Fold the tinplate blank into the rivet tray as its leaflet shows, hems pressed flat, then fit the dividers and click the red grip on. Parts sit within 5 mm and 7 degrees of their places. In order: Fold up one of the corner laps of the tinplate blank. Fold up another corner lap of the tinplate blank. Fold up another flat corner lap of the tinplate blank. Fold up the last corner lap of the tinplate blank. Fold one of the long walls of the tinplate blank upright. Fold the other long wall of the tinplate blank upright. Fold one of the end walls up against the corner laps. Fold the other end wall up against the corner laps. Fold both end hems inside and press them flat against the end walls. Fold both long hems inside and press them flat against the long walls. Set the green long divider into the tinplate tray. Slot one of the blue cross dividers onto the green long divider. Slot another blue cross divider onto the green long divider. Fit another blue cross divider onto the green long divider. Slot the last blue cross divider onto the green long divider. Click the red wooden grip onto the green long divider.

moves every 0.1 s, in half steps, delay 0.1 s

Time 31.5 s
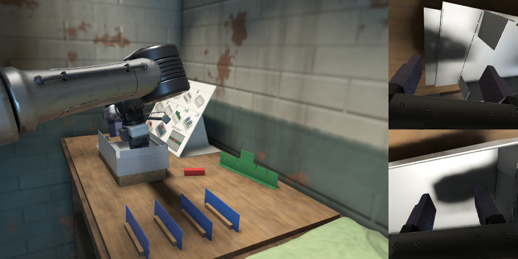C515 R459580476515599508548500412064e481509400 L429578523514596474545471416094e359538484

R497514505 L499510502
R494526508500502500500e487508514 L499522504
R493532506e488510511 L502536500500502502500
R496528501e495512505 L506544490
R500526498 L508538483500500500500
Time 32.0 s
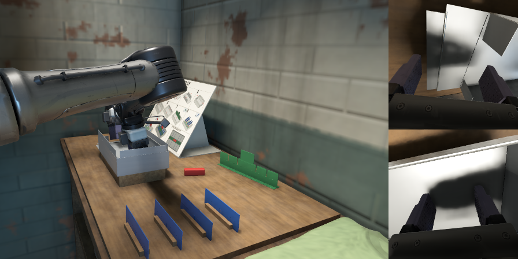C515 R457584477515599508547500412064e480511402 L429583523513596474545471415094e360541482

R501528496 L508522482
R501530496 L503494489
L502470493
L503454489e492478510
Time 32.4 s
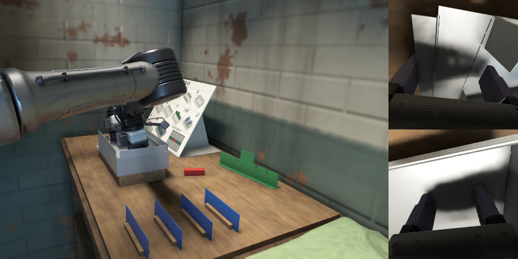C515 R457585477514599508547500412064e480511402 L430586521514596474545471416094e359542483

L507450486
L510450481
L511452477
L514456472
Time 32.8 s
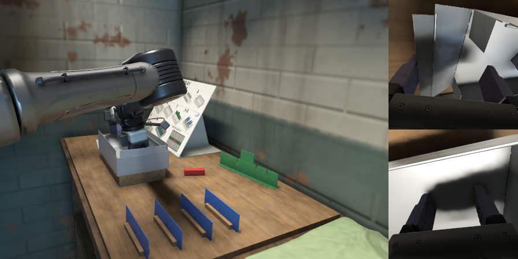C515 R457585477514599507547500412064e480511402 L432577519514596474545471416094e358539484

L515462467
L517468463
L519474460
L520482458
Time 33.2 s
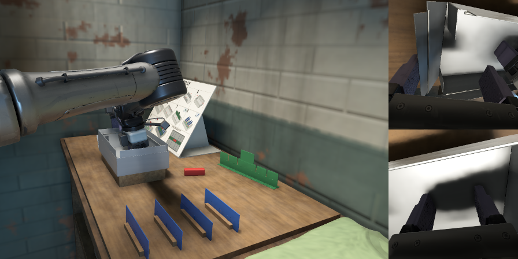C515 R457585477514599507547500412064e480511402 L435569512514596474545471416094e358537484

L520488458
L515496467
R501526496501500498460 L507498480500500500460
R501502496501500498460 L500492492500500500460
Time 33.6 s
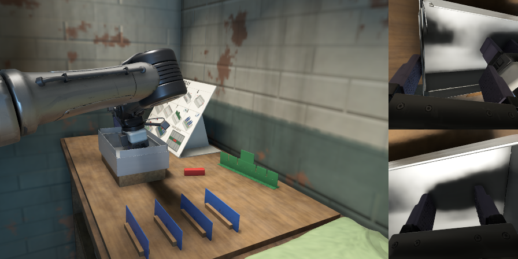C515 R457585477514599507547500412064e480511402 L439567505514596475545471416094e359538484

R501468496501500498460 L496482501500502500460
R501420498 L489478515505500503500
R503386497500500500461 L484482535512500507500
R512402474497500505500 L476492551519500512460
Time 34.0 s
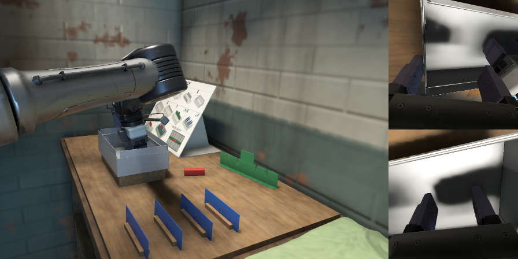C515 R457578476515599508547500412052e481507401 L438564506513596476545473415084e359536484

R522438441494500510500 L469502557524500515460
R538474406491500515500 L466508554524500515460
R545494392490500517500 L471508549524500513465
R540510405490500517500 L479508538518500508500
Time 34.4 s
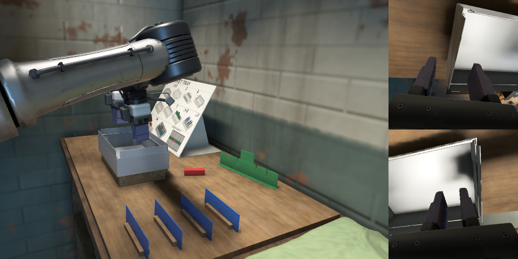C515 R462563466509599505547500412022e489499390 L433563517504599491547490412048e359532485

R528516429493500514500e541508440 L487510524512500505500
R513514462496500507500 L493510512
hold
hold
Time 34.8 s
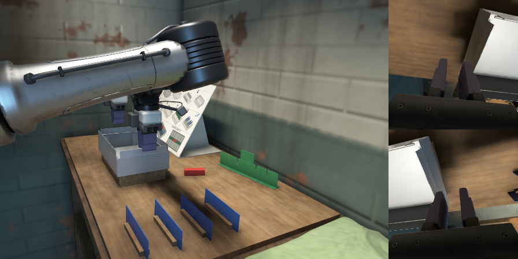C515 R468565450500600500547500412022e498500376 L429565522500600500547500412022e357531486

hold
hold
R499514502 L504512491
R496524507498498500500 L508522483e498506500
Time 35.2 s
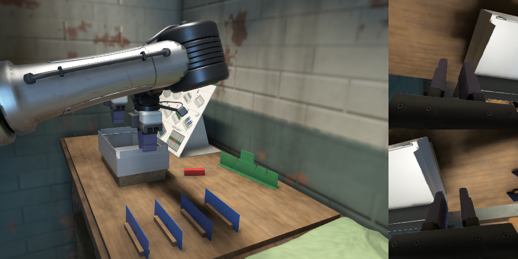C515 R468565450500600500547500412022e498500376 L429565522500600500547500412022e357531486

R491520515 L513520476
R486508520 L516506475
R486502520 L518504475
R488504517 L516506475
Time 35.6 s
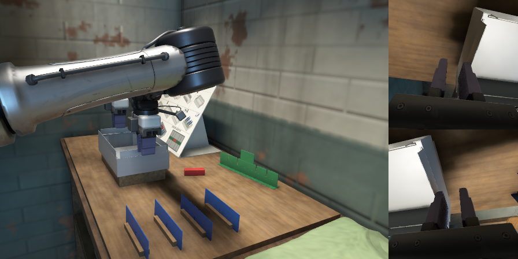C515 R466568453500600499547499412021e496502380 L431568519500600500547500412021e357532485

R488508517 L515508476
R488512517 L513510478
R488516517 L511516479
R487520516 L511520477498500499500
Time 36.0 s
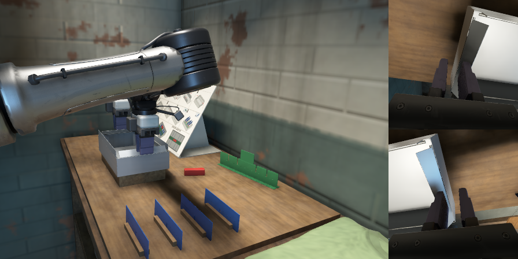C515 R465569456500600498547498412021e494503383 L433569516499600501547501412020e358534485

R489520513 L509522477
R491520506502500501500 L504522484
R496516499 L501520489
hold
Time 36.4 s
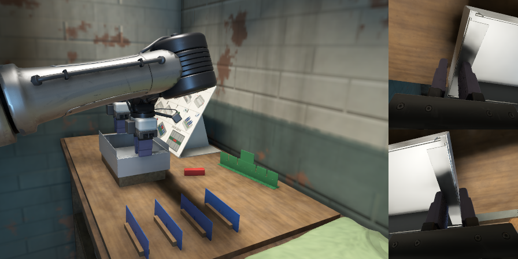C515 R463572458500600500547500412022e494505385 L434571514500600501548501412021e358535485

hold
hold
R499502496498500500503 L500506494498500500504
R500496498 L501498498
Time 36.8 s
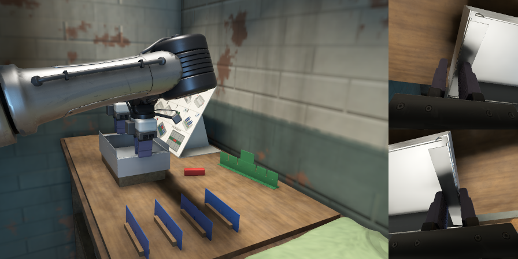C515 R463572458500600500547500412022e494505385 L434571514500600500548500412021e358535485

R504496493 L503496495
R508496490 L504498493
R506504490502500500497 L502506493
R500512494 L499518494502500500497
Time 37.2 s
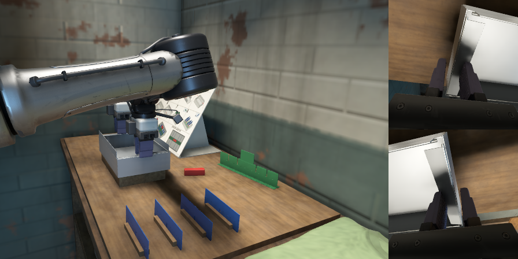C515 R464572457500600500547500412025e494505384 L435571512500600500547500412025e359535484

R499518494500500500500 L495522497
R499524494 L493528498500502502500
R500530492 L493532498
R500532492 L493534498
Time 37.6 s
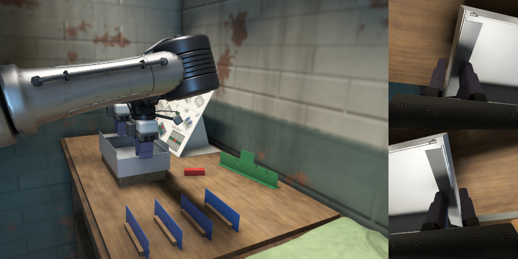C515 R464573457500600501547501412022e495505383 L435573512501600500547500412022e358537484

R500530492 L492532500
R500528492498500499478 L492532500500500502478
R502522491 L495526503
R502520491 L493520506
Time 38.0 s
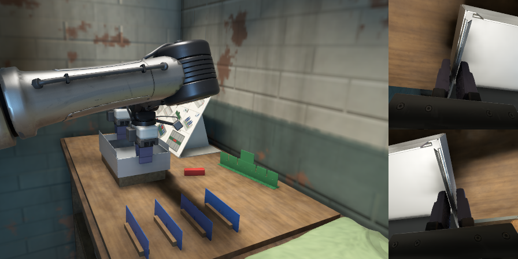C515 R464577456500600501547501412010e495507384 L435577512500600500547500412010e358538484

R501516496498500500500 L497516503
R501518496
R501516498
L499514502
hold
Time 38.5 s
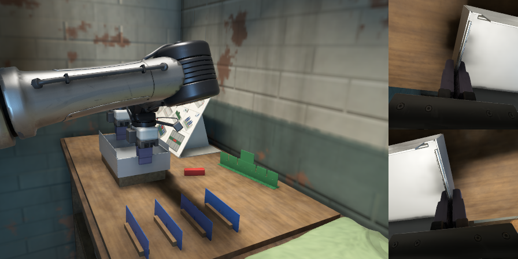C515 R464577456500600500547500412004e495507384 L435577513500600500547500412004e358539484

hold
R500500500500500500500 L500500498500500500500
hold
hold
R500500500
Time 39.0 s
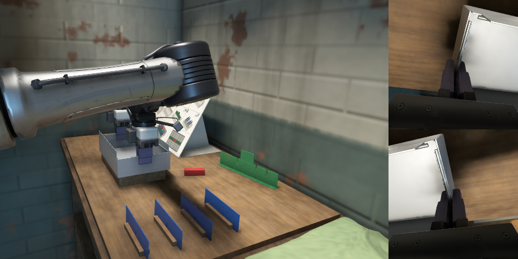C515 R465577456500600500547500412004e495508384 L435577512500600500547500412004e358539484

L500500500
hold
hold
hold
R500500500500500500511 L500500500500500500511
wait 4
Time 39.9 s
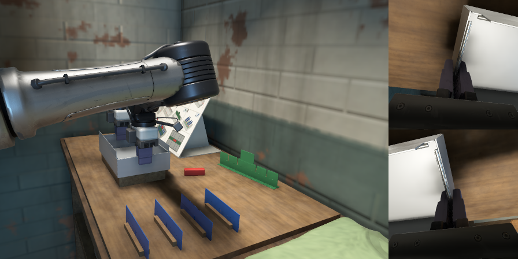C515 R464577456500600500547500412013e495507384 L434577512500600500547500412015e358539484

hold
R500500500500500500507 L500500500500500500507
R500486500 L500486502
R500466500 L499464502
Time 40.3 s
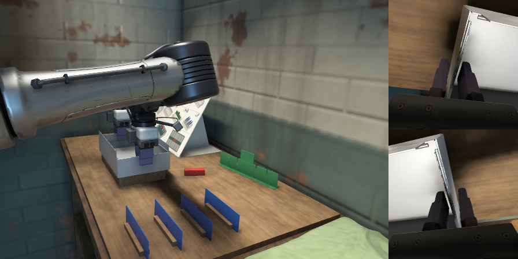C515 R464577456500600500547500412022e495507384 L435577512500600500547500412022e358538484

R510444508498510500500 L490442494500510500500
R523430519498526500500 L477430483500524500500
R540442535500544500500 L461444467500544500500
R553470547500560500500 L447470453500560500500e432496523
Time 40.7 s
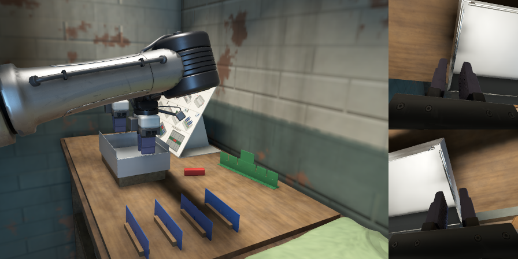C515 R468565458500600500536500407022e494502383 L432565510500600500537500407022e353534487

R557494554500568500500 L443494444500570500500e428490524
R551502557500572500500 L446500441499572502500e435490519
R542502560500572500500 L458502440499572502500e449498511
R530502561500572500500 L472504439498572500500e467502506
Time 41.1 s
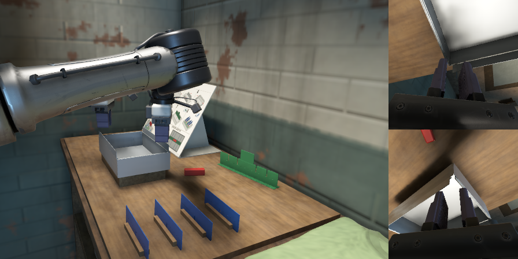C515 R479563469499600500488500401022e489504391 L420563499500600501489501401022e340533491

R514500563500572498500 L490502435498574500500
R498502565501572498500 L502502434500572500500e500488502
R484502566501570498500 L516500432500572500500e515478500
R475502566500570500500 L525500434498572500500e528480497
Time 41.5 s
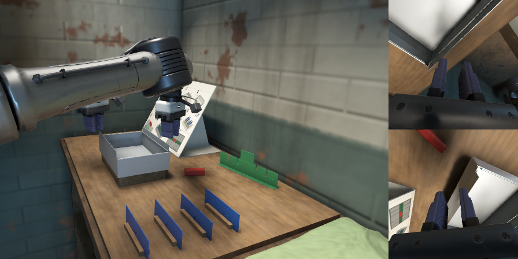C515 R481563482500600500441500419022e478507403 L419563486500600501441501419022e339531491

R472504561500564500500 L526504440498564500500
R477512549500552500500 L521512453500552500500
R485512531502534500500 L513512468500532500500
L507506486500514500500
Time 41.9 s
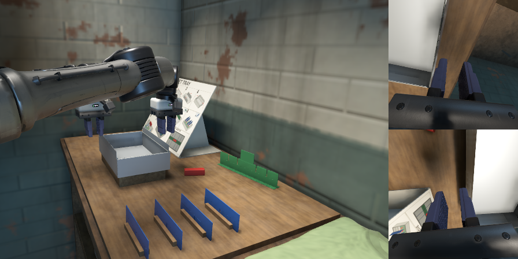C515 R476565494499600500413499450022e464513413 L423565475500600500413500451022e344530490

R501500504
hold
hold
R500502498 L500502500
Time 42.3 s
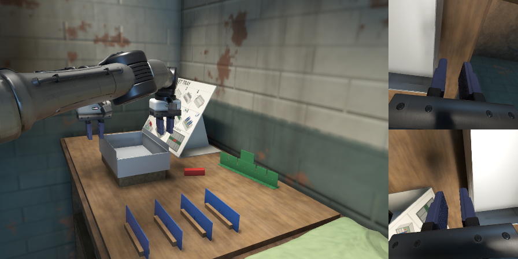C515 R476565495500600501412500453022e464513414 L424565474500600500411500453022e344530490

R498512499 L502512501
R493522498498500499500 L507522504
R484518496 L515518509
R478508493 L517508510
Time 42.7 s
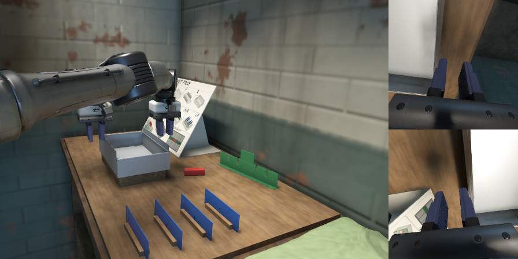C515 R475568494500600500412500453022e464514414 L425568474500600500412500453022e345532490

R478500493 L519502510
R477500491 L517502508
R473502492 L515504509
R469506491 L517506508
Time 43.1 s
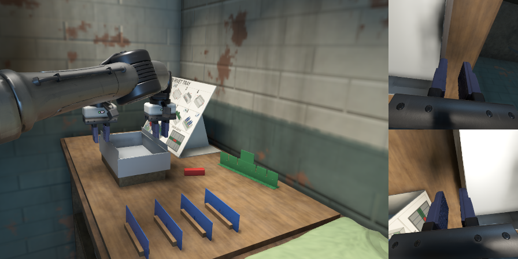C515 R472568493501600500411501454020e467511412 L428568476499600500412499453020e348532489

R465510490 L519510510
R465514490499498504500 L518514508
R464520488 L516520506
R466528488 L514526507
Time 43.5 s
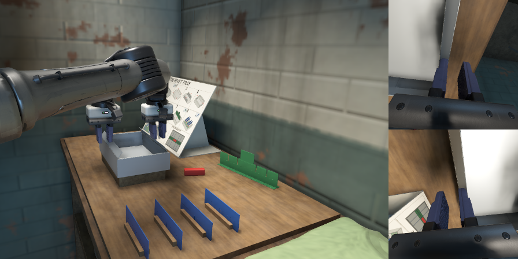C515 R470569492502600501411503454020e469510410 L430569477499600500412499453020e350532488

R468532487 L509530504
R472534486 L505530503
R474530488 L502526500
hold
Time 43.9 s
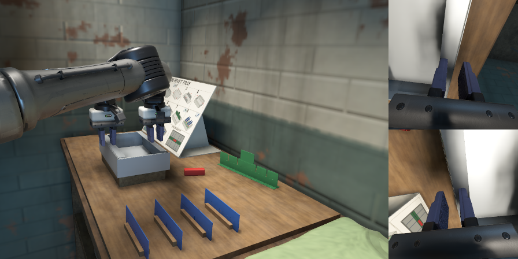C515 R468571491502600501411502454020e470510409 L432572479501600500411501454021e351534488

hold
R479528489
R479526491497498503505 L493520496499498502504
R488512493 L495508497
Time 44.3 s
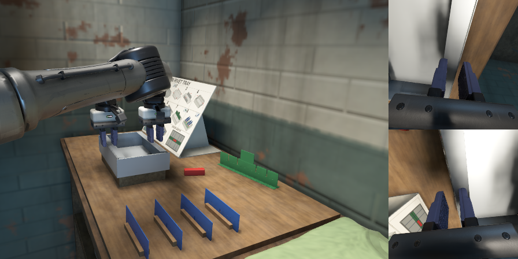C515 R468571491501600501411502454020e470511409 L433572479501600501412501453021e351534488

R495500497 L498498499
R497498495 L497496497
R496498493500500502497 L497496495500500500497
R498508492 L497504497
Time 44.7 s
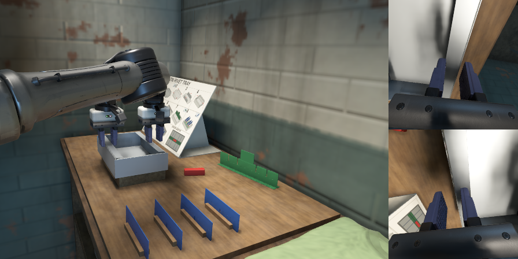C515 R467571490500600500412500453025e470511409 L432571478500600500412500453025e351533488

R496518493500500500500 L498514499
R496526493 L495520497500502500500
R498534492 L493526496
R498540490500502498500 L490532494
